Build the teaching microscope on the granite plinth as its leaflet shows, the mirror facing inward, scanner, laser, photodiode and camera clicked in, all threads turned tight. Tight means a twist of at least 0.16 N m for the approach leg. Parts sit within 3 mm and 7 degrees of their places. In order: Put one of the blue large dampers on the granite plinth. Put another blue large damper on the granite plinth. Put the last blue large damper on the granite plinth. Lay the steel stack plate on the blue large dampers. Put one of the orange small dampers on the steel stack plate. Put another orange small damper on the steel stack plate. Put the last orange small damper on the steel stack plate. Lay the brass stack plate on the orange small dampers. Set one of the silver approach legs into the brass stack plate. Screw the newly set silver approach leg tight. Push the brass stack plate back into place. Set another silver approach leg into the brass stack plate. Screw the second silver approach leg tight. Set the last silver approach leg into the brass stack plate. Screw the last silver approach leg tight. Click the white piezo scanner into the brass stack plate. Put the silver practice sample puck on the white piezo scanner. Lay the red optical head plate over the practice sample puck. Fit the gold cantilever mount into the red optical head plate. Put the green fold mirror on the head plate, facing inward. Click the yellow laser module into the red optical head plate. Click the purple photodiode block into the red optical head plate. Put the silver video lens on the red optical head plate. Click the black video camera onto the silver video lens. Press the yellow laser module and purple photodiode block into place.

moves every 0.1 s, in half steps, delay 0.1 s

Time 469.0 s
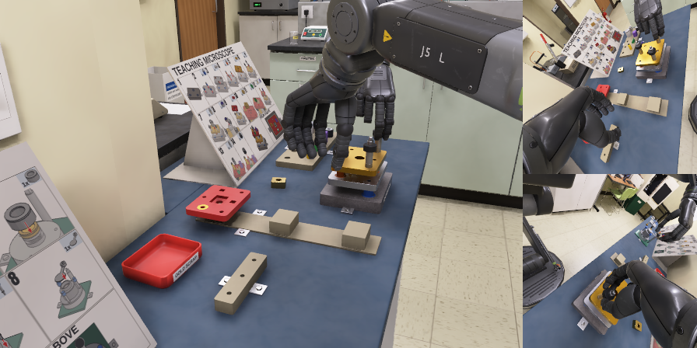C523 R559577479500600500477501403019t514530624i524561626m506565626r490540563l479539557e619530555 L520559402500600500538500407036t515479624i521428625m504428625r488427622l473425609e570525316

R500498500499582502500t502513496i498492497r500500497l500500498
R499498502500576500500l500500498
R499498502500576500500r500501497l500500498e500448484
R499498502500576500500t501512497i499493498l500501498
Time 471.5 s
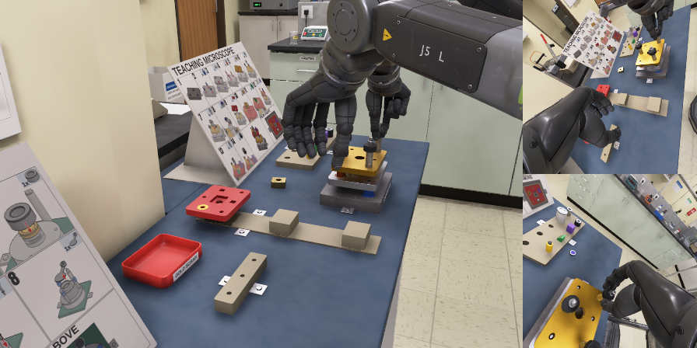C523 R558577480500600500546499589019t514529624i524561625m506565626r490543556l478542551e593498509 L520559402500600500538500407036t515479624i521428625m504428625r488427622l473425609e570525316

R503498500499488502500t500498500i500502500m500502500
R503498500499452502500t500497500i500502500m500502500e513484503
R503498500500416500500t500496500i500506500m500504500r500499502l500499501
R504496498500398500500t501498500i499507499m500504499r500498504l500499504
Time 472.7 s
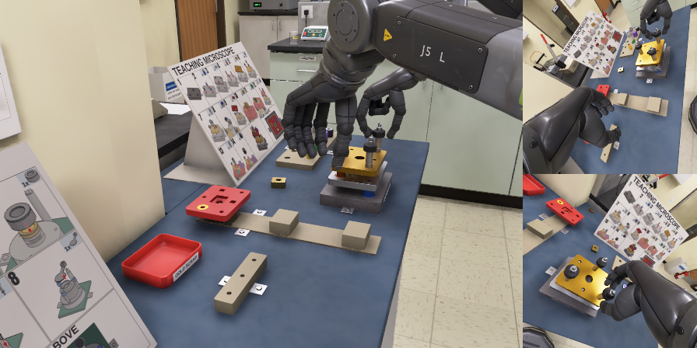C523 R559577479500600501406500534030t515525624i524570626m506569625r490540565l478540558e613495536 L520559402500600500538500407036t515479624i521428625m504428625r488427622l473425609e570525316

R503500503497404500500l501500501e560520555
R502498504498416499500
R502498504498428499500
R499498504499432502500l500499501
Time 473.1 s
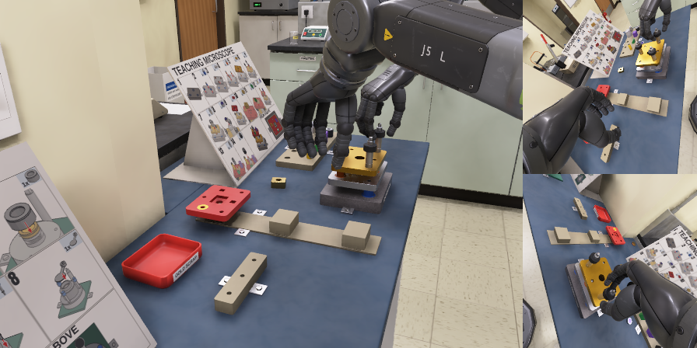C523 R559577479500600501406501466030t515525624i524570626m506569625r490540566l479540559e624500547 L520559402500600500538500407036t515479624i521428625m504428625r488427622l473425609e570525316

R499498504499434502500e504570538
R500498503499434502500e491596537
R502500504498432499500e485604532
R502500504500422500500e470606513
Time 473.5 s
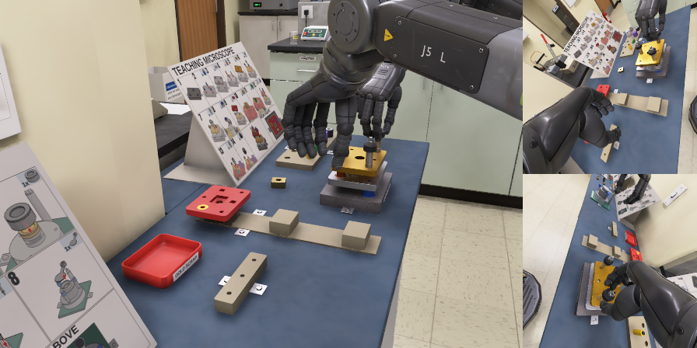C523 R559577479500600500433500426030t515525624i524570626m506569625r490540566l479539559e625513554 L520559402500600500538500407036t515479624i521428625m504428625r488427622l473425609e570525316

R502500504500408500500
R503500503500396500500
R502500501500392500500
R500498500499420502500
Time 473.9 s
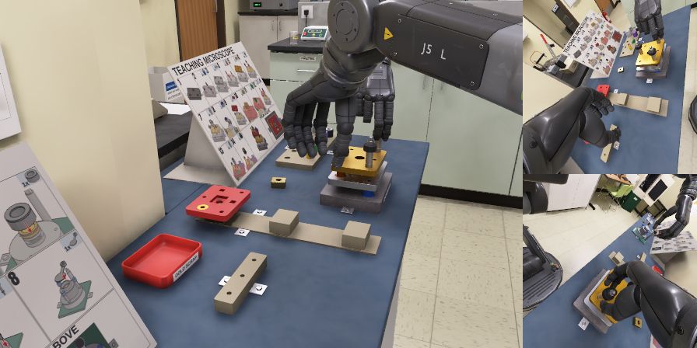C523 R559577480500600500492500400030t515525624i524570626m506569625r490540566l478539559e616530554 L520559402500600500538500407036t515479624i521428625m504428625r488427622l473425609e570524316

R500498500500462500500
hold
hold
Rt500499500i500499500
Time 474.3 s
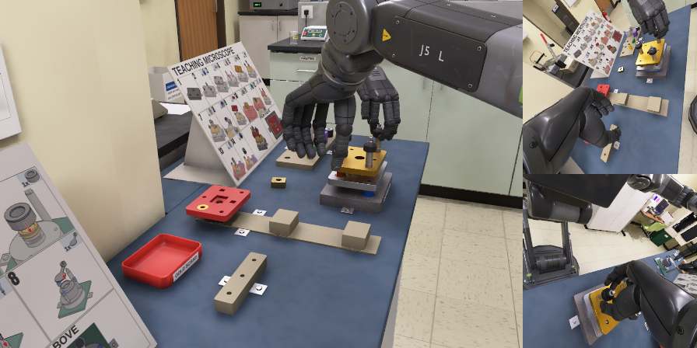C523 R559577480500600500528499404030t515525624i524570626m506569625r490540566l478539559e609534549 L520559402500600500538500407036t515479624i521428625m504428625r488427622l473425609e570524316

R503498500500502500500t500504500i500494500m500495500
R502500501500504500500
Ri500494500m500495500
Rt500503500i500494500m500495500
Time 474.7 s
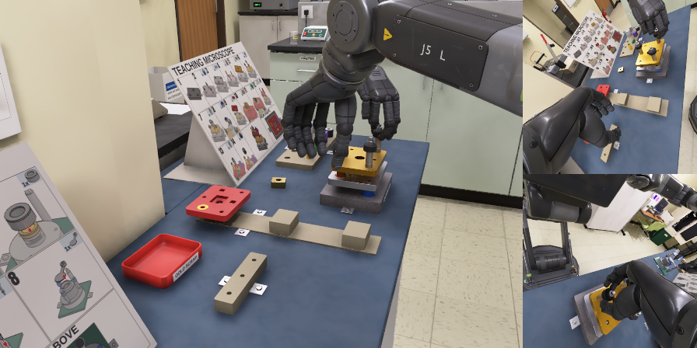C523 R559577480500600500527500404024t515527624i524565626m506566625r490540566l478539559e609533549 L520559402500600500538500407036t515479624i521428625m504428625r488427622l473425609e570524316

R504498501t500498500i500494500m500499500
Rt500499500i500498499
Rt501506499i499498499m500497499r500500499
R503498503500508500500t501511498i499496498m500495498r500500497l501500497
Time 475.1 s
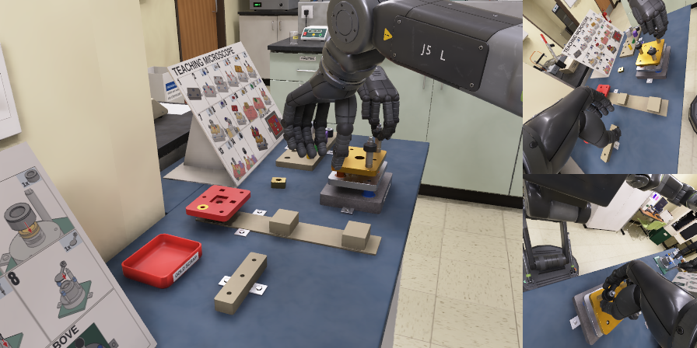C523 R559577479500600500526500403022t515526624i524561626m506565626r490540566l478539559e610533549 L520559402500600500538500407036t515479624i521428625m504428625r488427622l473425609e570524316

R502498501502544501500t501509498
R500498500502582501500t501508498i499494498m499494498r500500497e553480536
R502498501499600502500t501509498r500500497l501501497
R500498500499600502500t501511497i499494498m499493497r500500497e560450529
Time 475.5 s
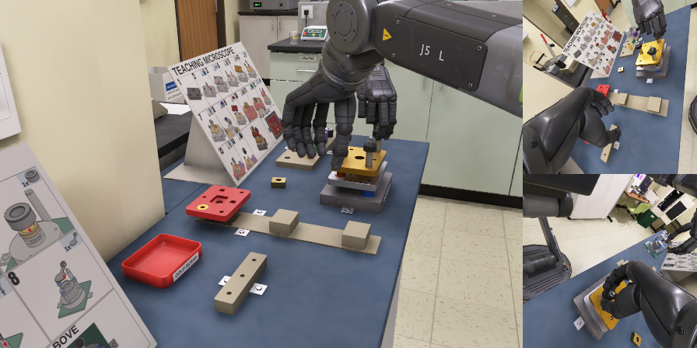C523 R559577479500600501496501400019t515529624i524561625m507564625r490540563l479539557e615532553 L520559402500600500538500407036t515479624i521428625m504428625r488427622l473425609e570524316

R500498500499592502500t501512497i499493498r500500497
R500498500499584502500r500500497l500500498e529444504
R499498502499578502500m500493497l500500498
R499498502500576500500r500501497l500500498e497474492
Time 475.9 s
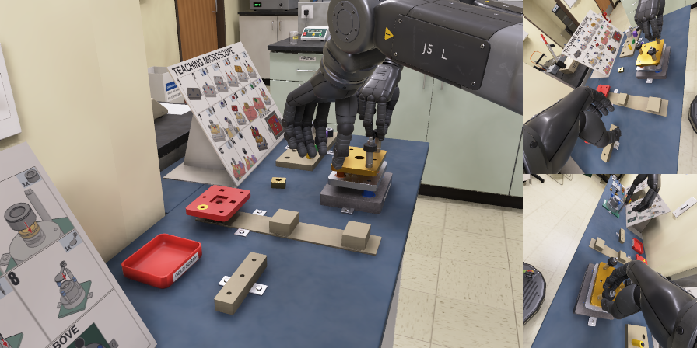C523 R559577479500600500434500425018t515529624i524560625m506564625r490540560l479540554e625521557 L520559402500600500538500407036t515479624i521428625m504428625r488427622l473425609e570523316

R499498502500576500500
R499496502500580500500l500501499
R500498503500590500500r499501499
R500498503500598500500l500501499
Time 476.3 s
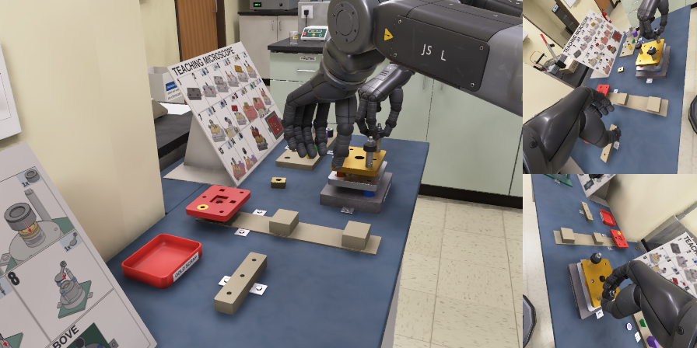C523 R558577479501600500404501472018t515529624i524560625m506564625r491541557l479540552e622516554 L520559402500600500538500407036t515479624i521428625m504428625r488427622l473425609e570524316

R500498503502602501500r499501499l500501499
R500498503502606501500
R500496503500606500500e425478419
R500498503500606500500r500502499e434470411
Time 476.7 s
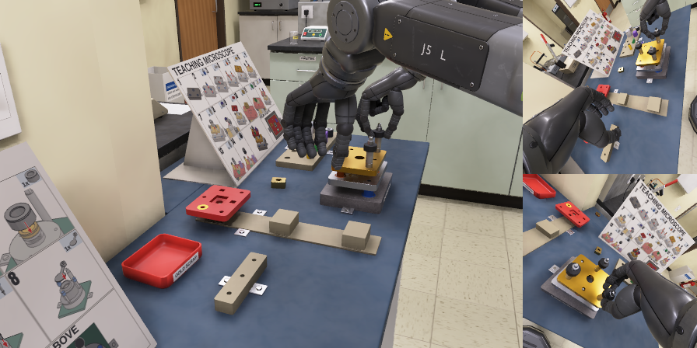C523 R558577479500600500410500544018t515529624i524560625m506564625r490542556l478542551e607512542 L520559402500600500538500407036t515479624i521428625m504428625r488427622l473425609e570524316

R502498504501606498500e450454408
R503496503501606498500e459464416
R503496503501606498500e468470421
R503498503500606500500e479462423
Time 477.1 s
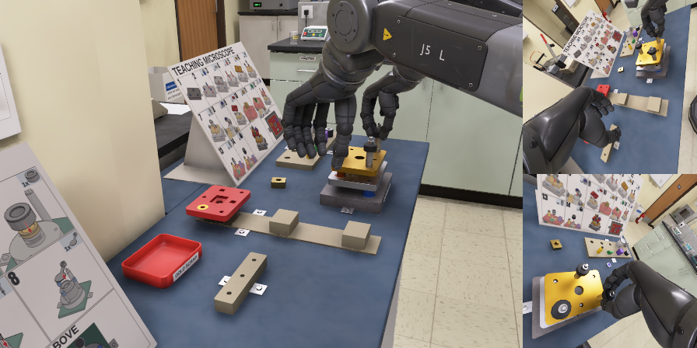C523 R558577479500600500467500594018t514529624i524560625m506564625r490543556l478542551e596505524 L520559402500600500538500407036t515479624i521428625m504428625r488427622l473425609e570524316

R503498500502606501500e488460429
R503496500500592500500e493466438
R503496500500552500500
hold
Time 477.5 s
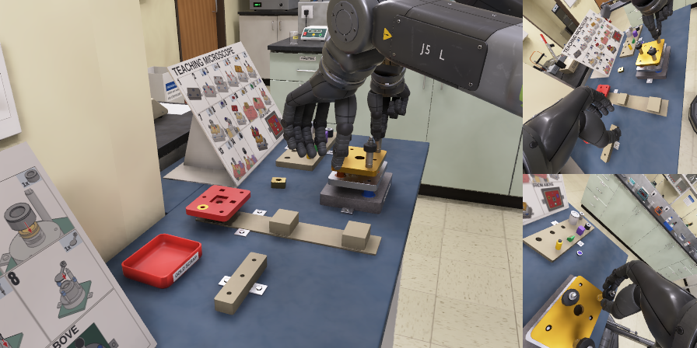C523 R558577480500600500540500592018t514529624i524560625m506564625r490543556l478542551e593498510 L520559402500600500538500407036t515479624i521428625m504428625r488427622l473425609e570524316

hold
Rt502509497i499496498m500494498
R503498500500496500500t501504499i499498499m500497499
Rt500499500i500501500m500501500
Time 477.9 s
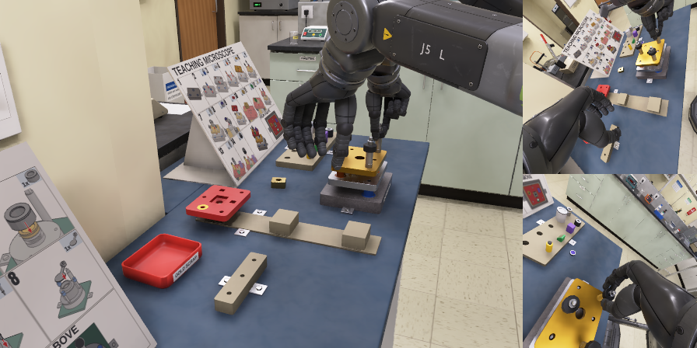C523 R558577480500600500547500589018t514529624i524560625m506564625r490543556l478542551e593497508 L520559402500600500538500407036t515479624i521428625m504428625r488427622l473425609e570524316

R503496500500490500500
R503496500500456500500t500498500i500501500m500502500e511484502
R503498500499418502500t500498500i500502500m500502500
R504498498499400502500t500496500i500504500m500504500
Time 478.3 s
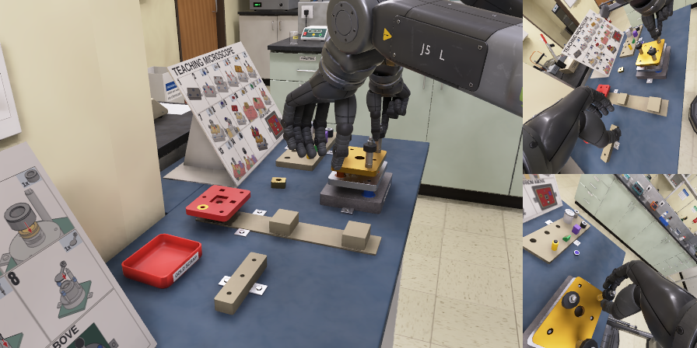C523 R558577480500600501533499595021t514528624i524562625m506566625r490543556l478542551e594496509 L520559402500600500538500407036t515479624i521428625m504428625r488427622l473425609e570524316

R504498498500394500500m500503500e532478539
R506498500500396500500t500498500i500503500m500501500
R506498500500394500500i500504500r500499502l500499501e544488562
R504498501500396500500t501500500r500498506l501498505
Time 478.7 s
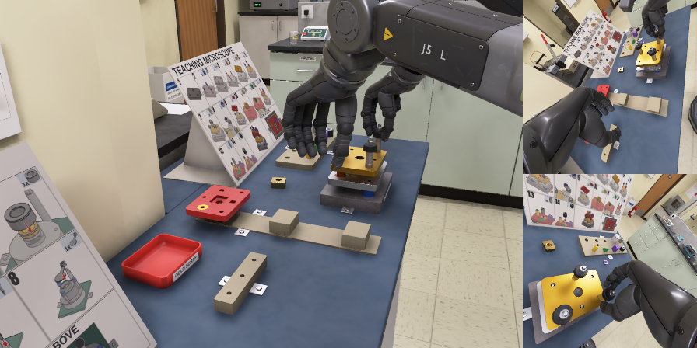C523 R558577479500600500459500591028t514524624i524566625m506570625r490543556l478542551e601492517 L520559402500600500538500407036t515479624i521428625m504428625r488427622l473425609e570524316

R504498501500398500500r500498504l500498504e555510583
R504500501500396500500r500498507l501498504
R503498503499394502500l500499505e570528587
R505498504497398500500r500499505
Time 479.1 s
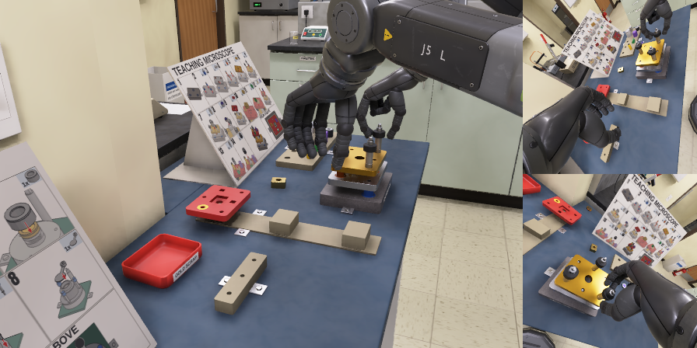C523 R558577479500600501407500536030t515524624i524569625m506569625r490541561l478539555e612494534 L520559402500600500538500407036t515479624i521428625m504428625r488427622l473425609e570524316

R505498504498404499500r500500502e561520558
R502500504500416500500r500500501e543508533
R500498503499430502500
R500498503497438500500e518532529
